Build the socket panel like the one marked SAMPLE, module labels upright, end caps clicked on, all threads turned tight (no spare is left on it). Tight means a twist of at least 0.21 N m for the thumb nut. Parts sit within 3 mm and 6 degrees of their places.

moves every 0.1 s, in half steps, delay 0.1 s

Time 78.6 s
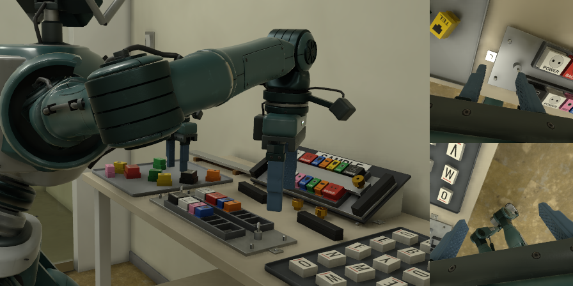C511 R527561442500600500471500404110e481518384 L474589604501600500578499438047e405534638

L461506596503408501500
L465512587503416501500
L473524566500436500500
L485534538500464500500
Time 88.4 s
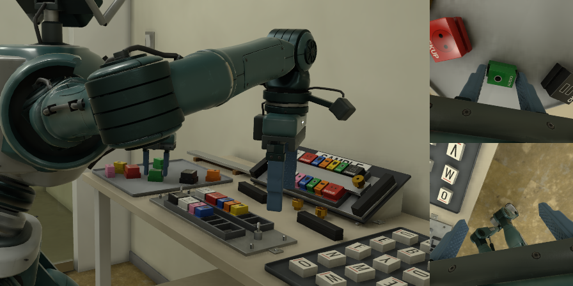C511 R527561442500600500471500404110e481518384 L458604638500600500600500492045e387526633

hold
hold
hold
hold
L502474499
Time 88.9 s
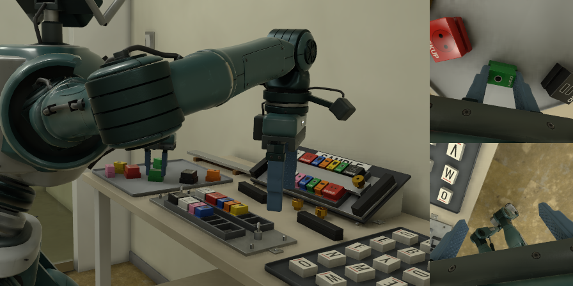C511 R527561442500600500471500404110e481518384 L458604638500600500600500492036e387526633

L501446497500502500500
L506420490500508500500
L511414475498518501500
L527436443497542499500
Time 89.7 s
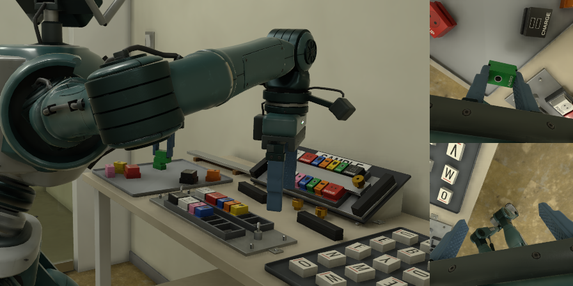C511 R527561442500600500471500404110e481518384 L467586618500600501583500444036e397530637

L552500385498584501500
L552500385497586499500e618542504
L550500386497584499500
L550500386497584499500
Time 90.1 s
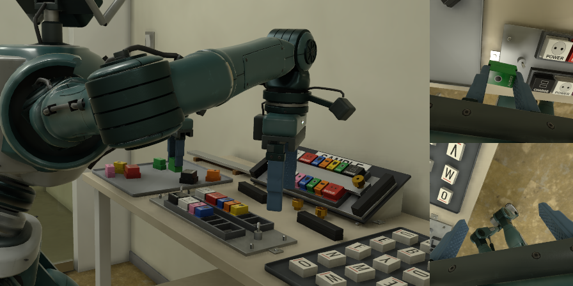C511 R527561442500600500471499404110e481518384 L477586594500600500535500406036e421540638

L552502385498584501500
L552500385500584500500
L552500385499584498500
L552500385497584499500e618498437
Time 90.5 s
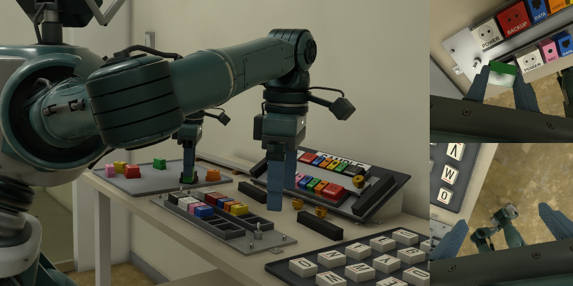C511 R527561442500600499471499404110e481518384 L488586570500600501475501403036e449547628

L548502387498582501500e612480429
L544506396500576500500
L537516412497566499500
L526528444497544499500
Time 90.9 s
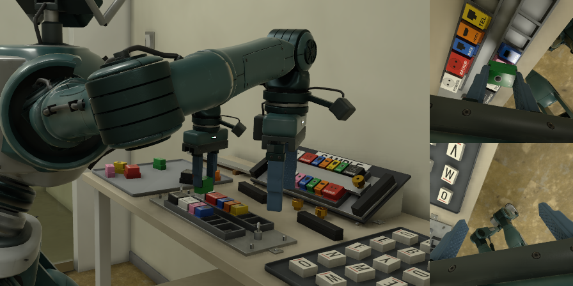C511 R527561442500600500471499404110e481518384 L498587548500600501427500432036e469545614

L514536471497522499500
L504526491
hold
hold
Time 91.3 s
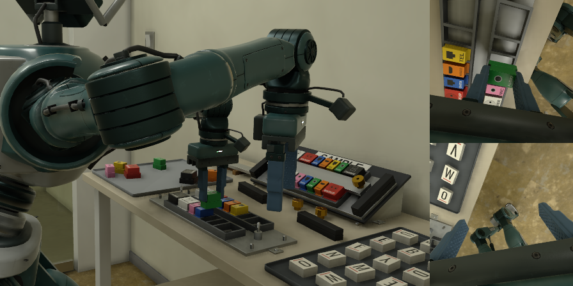C511 R527561442500600500471500404110e481518384 L501592543500600500417500444036e471548611

L500500500
L500504500
L501518497502500499500
L501534497
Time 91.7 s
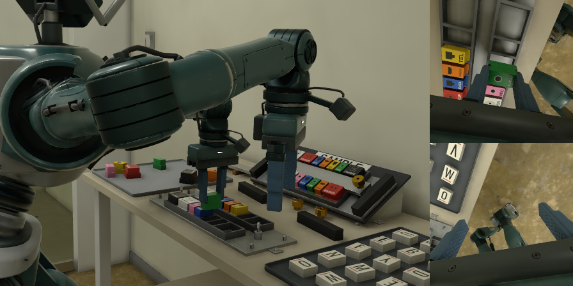C511 R527561442500600500471500404110e481518384 L501594542500600500418500443036e471548611

L502538499
L500534500
L500530500
L500528500
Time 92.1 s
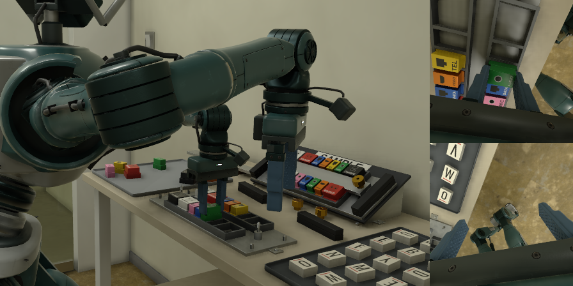C511 R527561442500600500471500404110e481518384 L501601542500600500417501444036e470552610

L500516500
hold
hold
L500502500500500500511
hold
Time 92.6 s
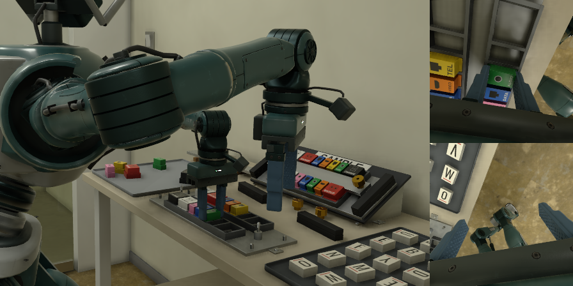C511 R527561442500600500471500404110e481518384 L501603542501600500417501444036e470552610

hold
hold
L500486500
L500460500
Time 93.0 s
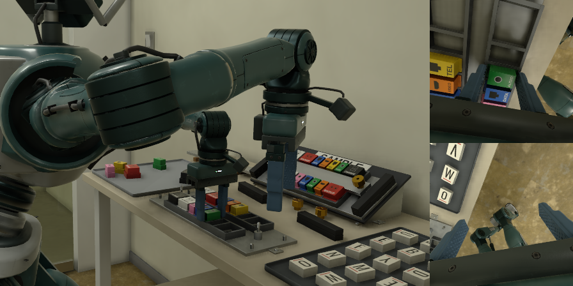C511 R527561442500600500471500404110e481518384 L501603542500600501417501444047e470552610

L496438514500504500500
L487428542500512500500
L476444576500522500500
L467472604499530503500
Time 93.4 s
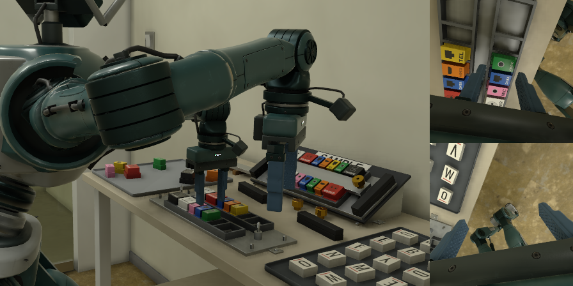C511 R527561442500600500471500404110e481518384 L499591548501600500414501448047e465545617

L462494619499534503500
L459500622499536503500
L459500622500538500500
L459500622501538502500
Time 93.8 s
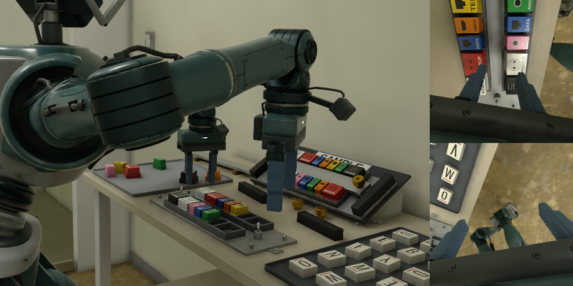C511 R527561442500600500471500404110e481518384 L491589572500600500404500471047e442542632

L458502623501538502500
L459500625501538502500
L460500624500536500500
L460500624500538500500
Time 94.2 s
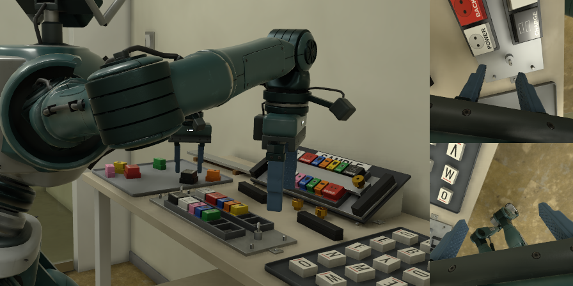C511 R527561442500600500471500404110e481518384 L483589598500600500400500497047e416537638

L459500622500538500500
L459500622501538502500
L461500621501538502500
L459500622498538501500
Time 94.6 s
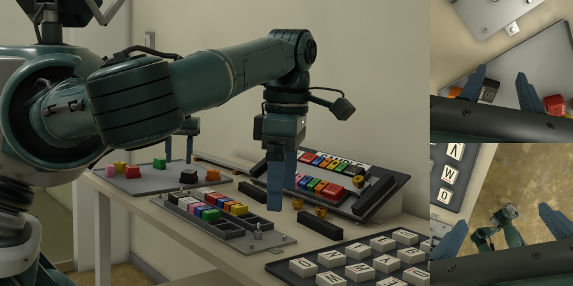C511 R527561442500600500471500404110e481518384 L474589623500600500403500523047e399532637

L459500622498538501500
L459500622500538500500
L460502624500538500500
L460500624501538502500
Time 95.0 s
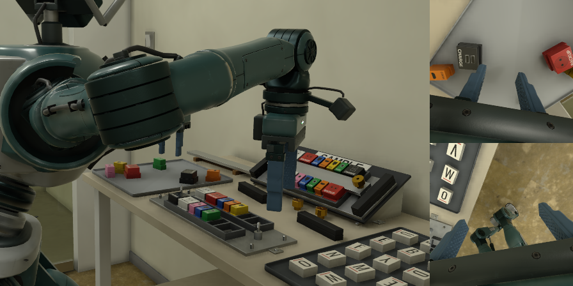C511 R527561442500600500471500404110e481518384 L466589649500600499412501548047e392529635

L463504616501536502500
L465512608500534500500
L473524582500526500500
L486538547502516499500
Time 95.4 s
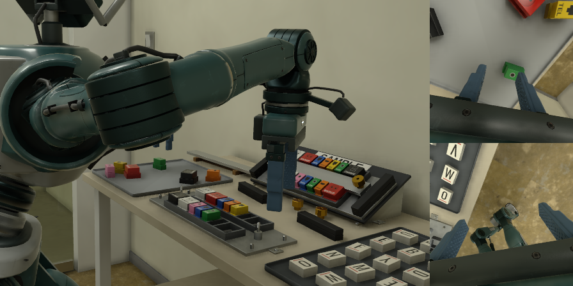C511 R527561442500600500471500404110e481518384 L458590672500600499426501567047e393530636

L497536518503508501500
L500520504
hold
hold
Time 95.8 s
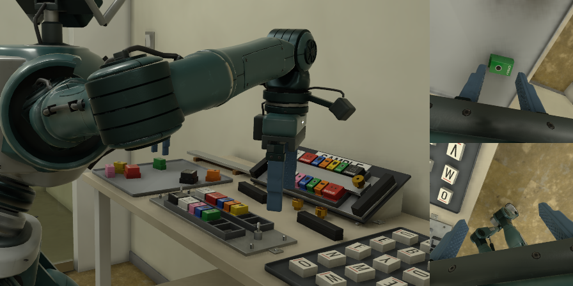C511 R527561442500600500471500404110e481518384 L457596676500600500430500571047e395530636

hold
L500500500
L500502500
L500516500
L500532500500502500500
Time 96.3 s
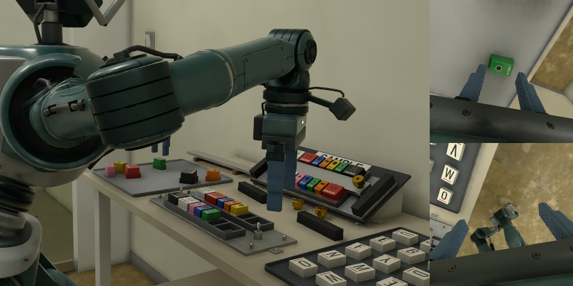C511 R527561442500600500471500404110e481518384 L457597676500600500430500571047e395530636

L500540500
L500536500
L500520500
hold
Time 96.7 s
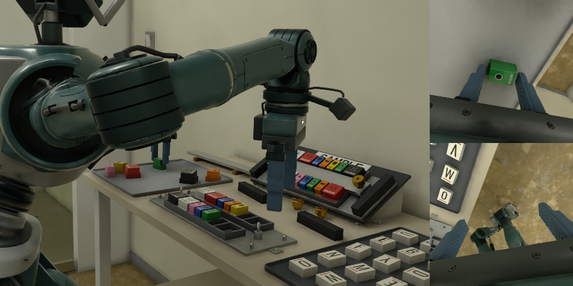C511 R527561442500600500471500404110e481518384 L457604676500600500430500572047e396531636

L500500500
L500500500500500500479
hold
hold
hold
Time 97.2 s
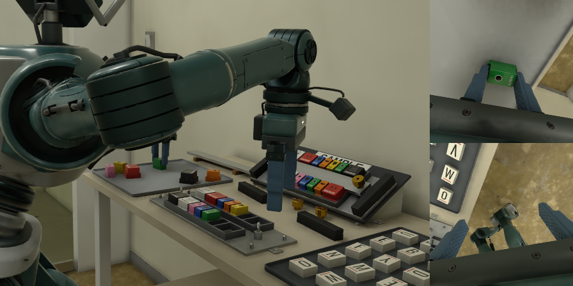C511 R527561442500600500471500404110e481518384 L457604676500600500430500572036e396531636

hold
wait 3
L500472500
L501440497
L507416484500496500500
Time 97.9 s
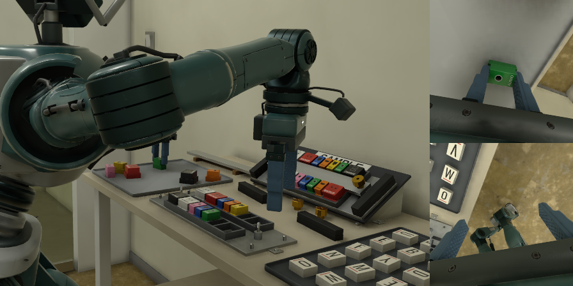C511 R527561442500600500471500404110e481518384 L457600676500600500430500572036e395530636

L519414464500490500500
L536442431500478500500
L551474400500468500500
L560496383500462500500
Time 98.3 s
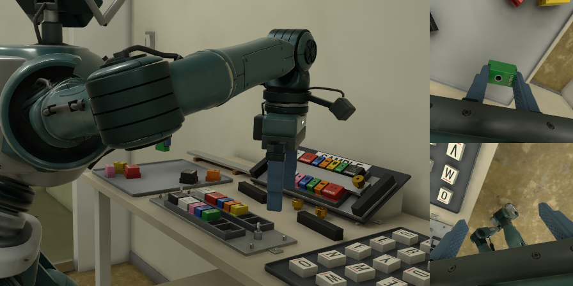C511 R527561442500600500471500404110e481518384 L462586666500600501423500564036e394529636

L560502380500462500500
L562502379499462498500
L560500380499462498500
L560500380500462500500
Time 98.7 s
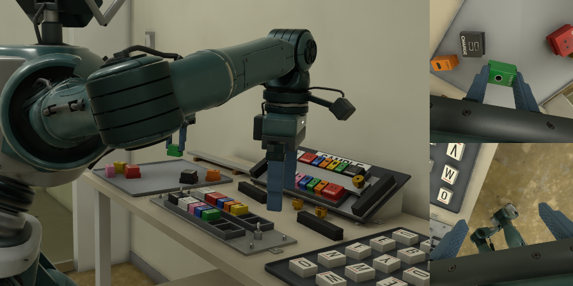C511 R527561442500600500471500404110e481518384 L474586641500600501409500541036e401533637

L560500380500462500500
L562502379500460500500e587526503
L562500379499460498500
L560500380499462498500
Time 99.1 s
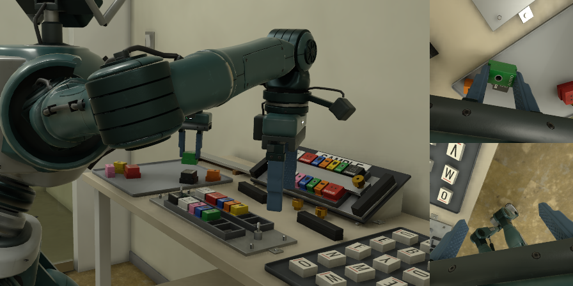C511 R527561442500600500471499404110e481518384 L487586616500600501401500515036e419538638

L560500380499462498500
L560500380500462500500
L560500380500460500500
L560500380500460500500
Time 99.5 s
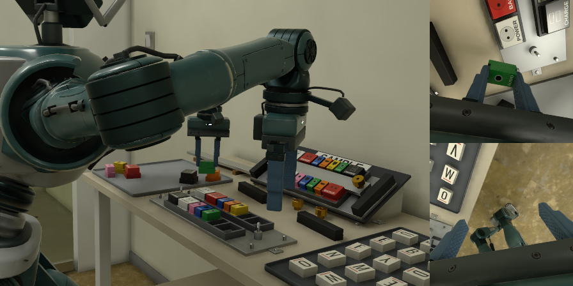C511 R527561442500600500471500404110e481518384 L500586592500600500401500488036e442544632

L559500381502462499500
L560500380501462497500e605494433
L560502380499462498500e597484428
L557506387499464498500
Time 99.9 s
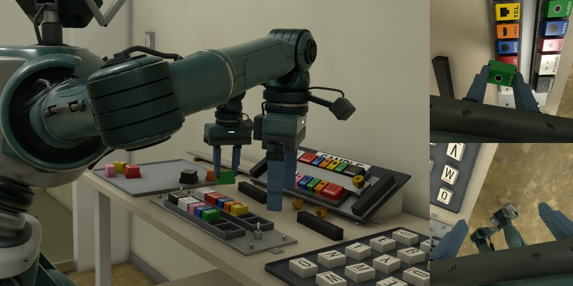C511 R527561442500600499471499404110e481518384 L512586567500600501408500461036e464544618

L550514398499468498500
L534526430499478498500
L517538465500488500500
L506530490
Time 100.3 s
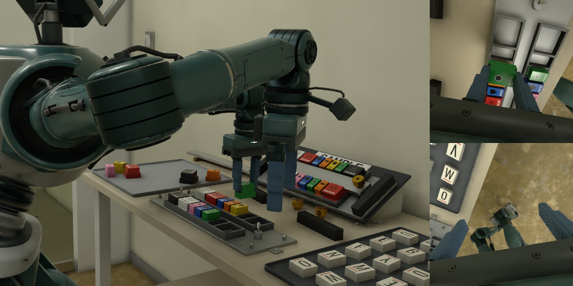C511 R527561442500600500471500404110e481518384 L521590549500600500417500444036e475547606

hold
hold
hold
L499518503499500498500
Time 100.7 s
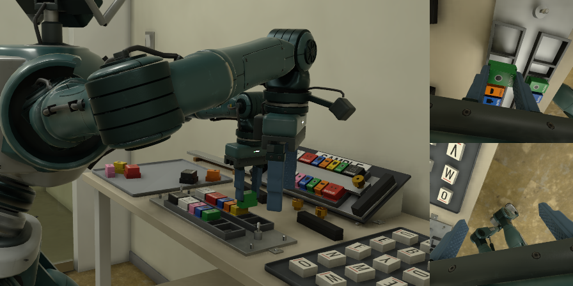C511 R527561442500600500471500404110e481518384 L521592548500600500417500444036e475548606

L499536503
L499540503499500498500
L500532500
L500530500
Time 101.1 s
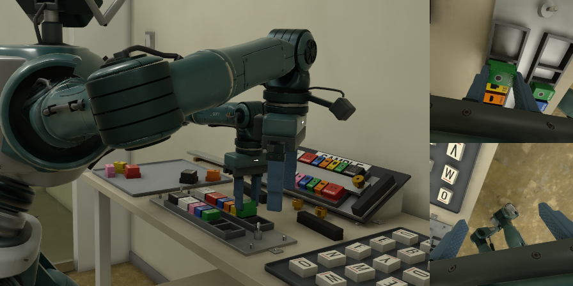C511 R527561442500600500471500404110e481518384 L522599548501600499418500443036e474551606

L498528501
L500518500
hold
hold
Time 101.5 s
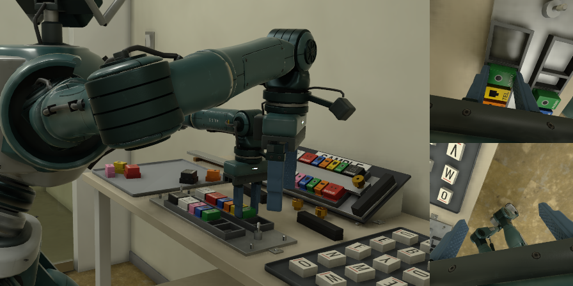C511 R527561442500600500471500404110e481518384 L521602548501600499418500443036e473552606

hold
L500504500500500500511
hold
hold
hold
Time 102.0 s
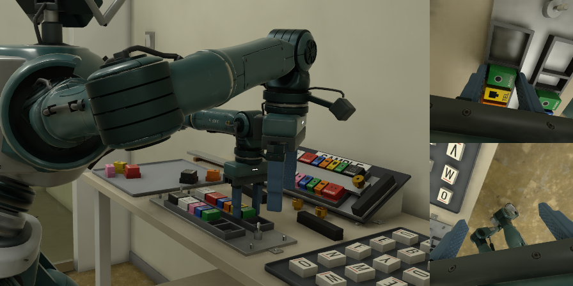C511 R527561442500600500471500404110e481518384 L522603548501600499418500443047e473553606

L500486500
L500462500
L499438514500504500500
L492428539500508500500
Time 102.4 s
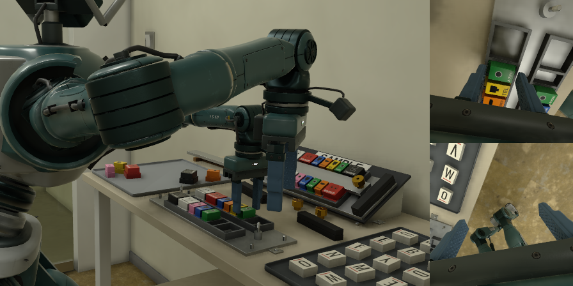C511 R527561442500600500471500404110e481518384 L521596549501600499417500444047e473549607

L485442571500516500500
L479472600500524500500
L477494617501526502500
L475502622501528502500
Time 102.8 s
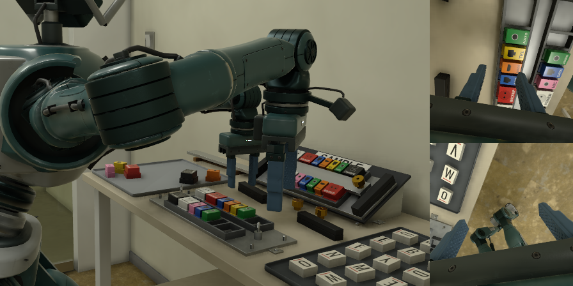C511 R527561442500600500471500404110e481518384 L517589568501600499410501457047e463545619

L474500621501528502500
L474500621500528500500
L474500621500528500500
L473502622501528502500
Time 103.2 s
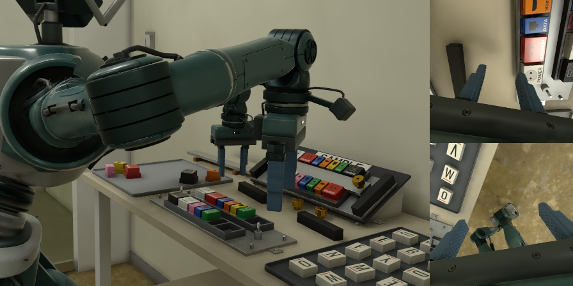C511 R527561442500600500471500404110e481518384 L512589593501600499403501476047e447543630

L474500621501530502500
L475500622501530502500
L476500622500528500503
L474500621500528500500
